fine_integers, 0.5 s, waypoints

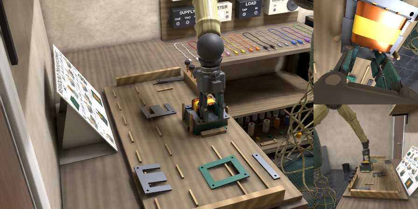R 713 -50 95, 3 11 -99, -97 24 0, 39. Camera 1353 738 728, -41 -76 -51, -86 50 -5
71271,-4985,9461,-18751,24034,1130,3945

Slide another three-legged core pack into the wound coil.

71306,-4976,9382,-18706,23970,1075,5445
